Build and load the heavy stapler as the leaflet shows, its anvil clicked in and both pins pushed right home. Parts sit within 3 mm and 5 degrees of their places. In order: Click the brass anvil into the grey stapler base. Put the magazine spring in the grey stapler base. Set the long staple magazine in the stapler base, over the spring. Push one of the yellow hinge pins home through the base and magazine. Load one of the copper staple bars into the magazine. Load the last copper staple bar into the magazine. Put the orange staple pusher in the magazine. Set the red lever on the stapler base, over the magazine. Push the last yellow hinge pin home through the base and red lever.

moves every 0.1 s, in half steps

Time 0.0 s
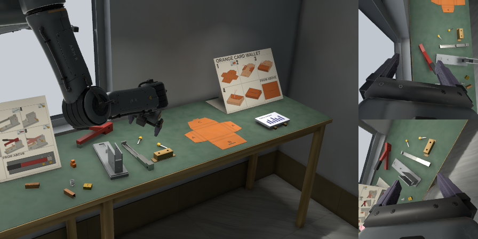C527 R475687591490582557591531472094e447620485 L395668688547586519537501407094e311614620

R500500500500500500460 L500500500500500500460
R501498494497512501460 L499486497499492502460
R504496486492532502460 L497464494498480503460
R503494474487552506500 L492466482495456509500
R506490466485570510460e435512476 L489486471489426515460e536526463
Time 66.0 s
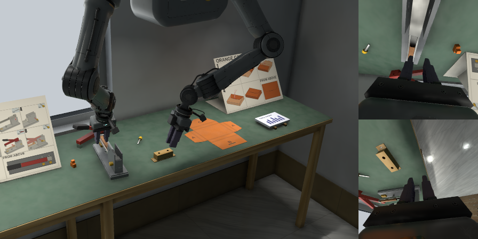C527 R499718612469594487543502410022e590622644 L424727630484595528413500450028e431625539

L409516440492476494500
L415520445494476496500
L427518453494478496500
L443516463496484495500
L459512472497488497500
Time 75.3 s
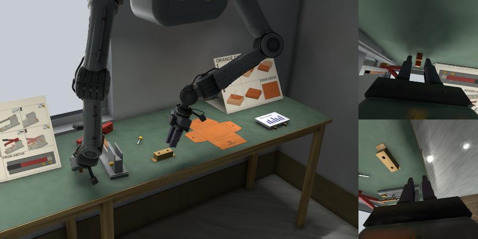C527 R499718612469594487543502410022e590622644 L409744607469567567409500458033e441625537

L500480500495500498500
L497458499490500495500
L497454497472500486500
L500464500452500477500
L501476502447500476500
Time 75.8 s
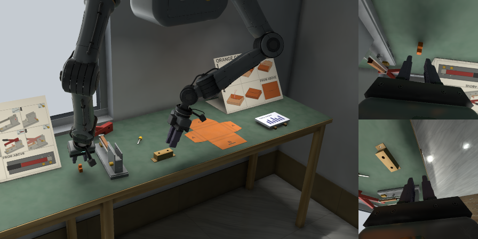C527 R499718612469594487543502410022e590622644 L409734607478586547410500457033e435616527

L502484499452500477500
L503490497462500481500
L501494497473500488500
L501498497485500493500
hold
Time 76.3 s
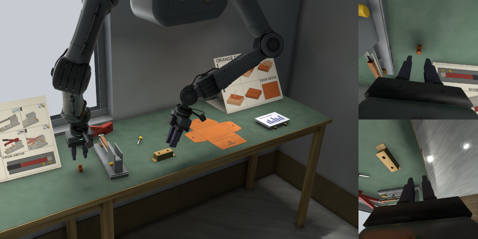C527 R499718612469594487543502410022e590622644 L409732607489597522410500457033e428617530

hold
L500526500
L499550503
L501552504500500500500
L501542502
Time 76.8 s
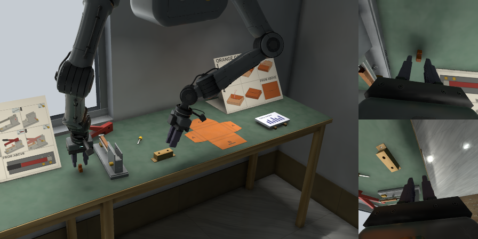C527 R499718612469594487543502410022e590622644 L409741607490597522410500457033e429621535

L499524498
hold
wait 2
L500500500500500500475
hold
hold
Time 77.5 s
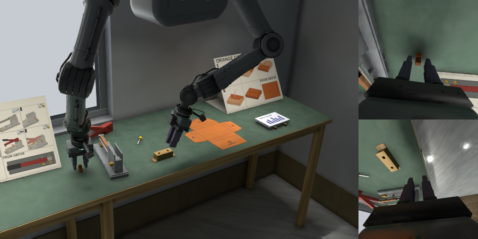C527 R499718612469594487543502410022e590622644 L409743607490597522410500457033e429622537

hold
hold
hold
hold
hold
L500496500
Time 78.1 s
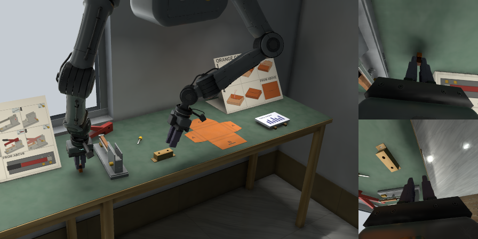C527 R499718612469594487543502410022e590622644 L409743607490597522410500457012e429622537

L500474500498500501500
L503448501499500503500
L515424512502498499500
L534416524504498494500
L562438544507500485500
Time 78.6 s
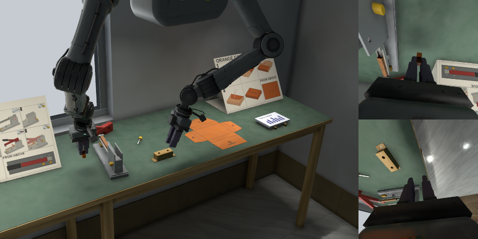C527 R499718612469594487543502410022e590622644 L414726611492597524410503457012e429616529

L584468558511502477500
L586490559510500475500e518522521
L575502550509500478500
L554506539509502482500
L539504527506502487500
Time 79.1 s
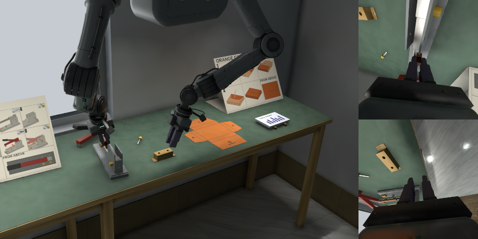C527 R499718612469594487543502410022e590622644 L434725624511594532412524459012e434621533

L520502514
hold
hold
hold
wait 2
L500504500
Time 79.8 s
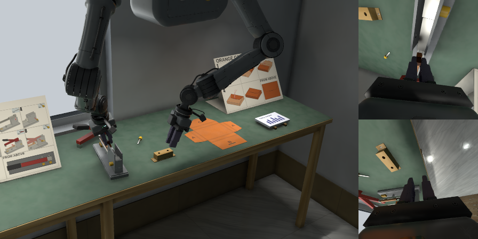C527 R499718612469594487543502410022e590622644 L435725625512594532412525459012e435622534

L500510500
L500512500
L500510500
L500510500500498500500
L500508500
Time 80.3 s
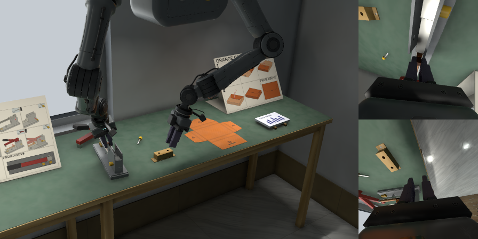C527 R499718612469594487543502410022e590622644 L435728625512594533413526458012e435623536

hold
hold
L500506500
L499510498
L497508499
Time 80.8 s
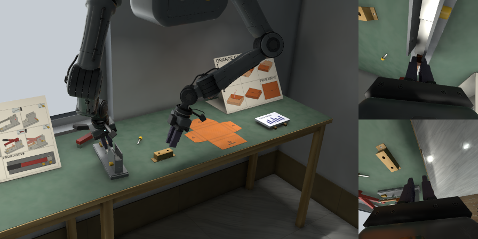C527 R499718612469594487543502410022e590622644 L435729625512594533413526458012e435623536

hold
L497500499
L497500499498500505500
L500502500494500513500
L503504501490500520500
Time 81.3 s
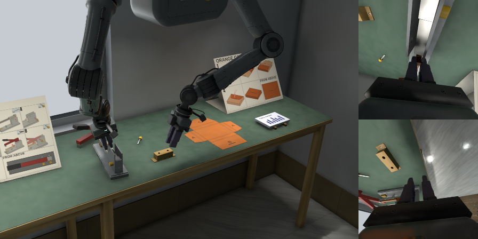C527 R499718612469594487543502410022e590622644 L435730625506595530411518458012e436624536

L503504503490500525500
L505504502490500525500
L504504501491500518500
L504504501493500511500
L502504499
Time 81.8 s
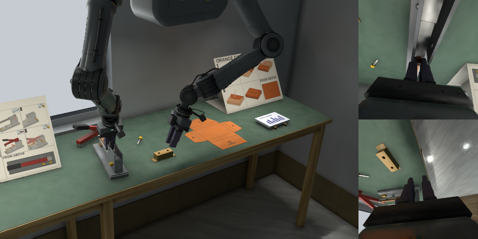C527 R499718612469594487543502410022e590622644 L436731625490597522410500457012e438626539

hold
hold
L500500500500500500536
hold
hold
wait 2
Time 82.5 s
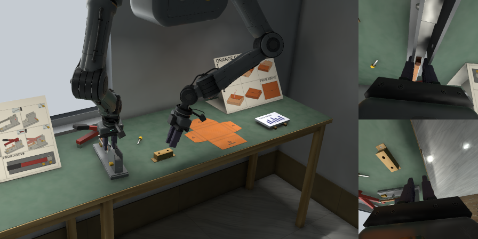C527 R499718612469594487543502410022e590622644 L436731625490597522410500457032e438626539

hold
hold
hold
L500496500
L498478505500502500500
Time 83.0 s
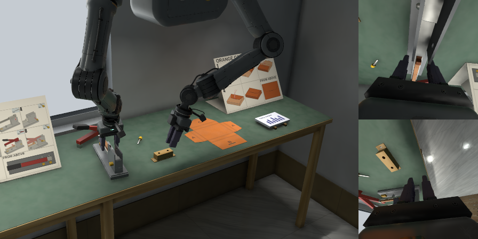C527 R499718612469594487543502410022e590622644 L436730625490597522410500457048e438626539

L494458513500508500500
L481456543498526501500
L466466573497542499500
L457476595497550499500
L456488598496554499500
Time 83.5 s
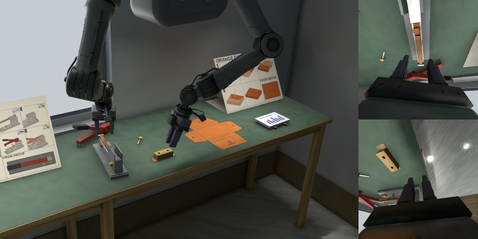C527 R499718612469594487543502410022e590622644 L428721642497597522401499490048e432628546

L455492596496556499500
L457492595496556499500
L456492594496556499500
L457492591496554499500
L462498581496546499500
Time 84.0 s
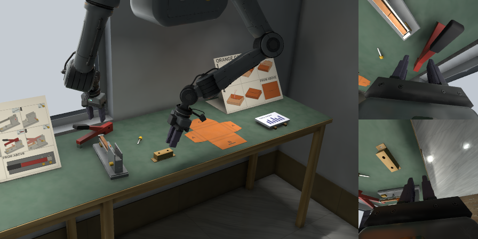C527 R499718612469594487543502410022e590622644 L416719668507598517409500541048e422634576

L472506565496538501500
L483518538498524501500
L493526515500510500500
L496518501
L500506500
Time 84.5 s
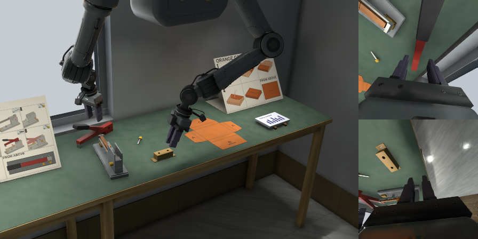C527 R499718612469594487543502410022e590622644 L413723676510598515416500554048e417632591

hold
hold
R500502500
R500510500e499510498 L499510498e497510499
R500524500e499526498 L499526498e498524501
R500534500e500536500 L500534500e500536500
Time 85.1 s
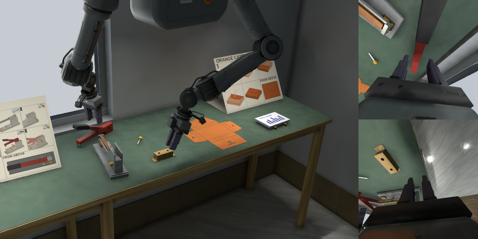C527 R499722612469594487543502410022e590624644 L413727675509599514416500554048e417635591

R500532500e500534500 L501532502e500534500
R500520500e500522500 L500520500e500522500
hold
hold
hold
hold
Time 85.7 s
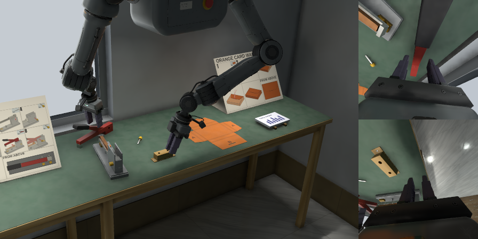C527 R499725612469594487543502410022e590629644 L413731675509598515416500554048e417640591

hold
L503526501
L503550501
L505552502
L505540502
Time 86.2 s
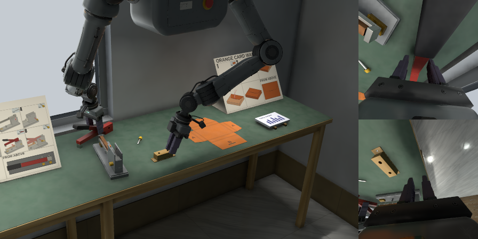C527 R499725612469594487543502410022e590629644 L413740676510598514416500554048e417639595

L502524499
hold
hold
hold
L500500500500500500460
L500500500500500500460
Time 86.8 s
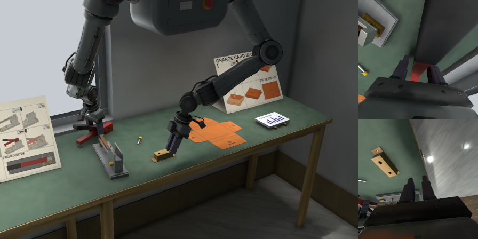C527 R499725612469594487543502410022e590629644 L413742676509598515416500554048e418639596

L500500500500500500460
hold
L500500500500500500463
hold
L500494500500502500500
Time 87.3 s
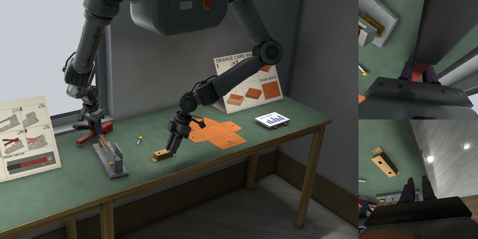C527 R499725612469594487543502410022e590629644 L413742676509598515416500554026e418639596

L503472497499506503500
L504444488499516504500
L511430464500546513500
L518432441501574521500
L525440432506588523500
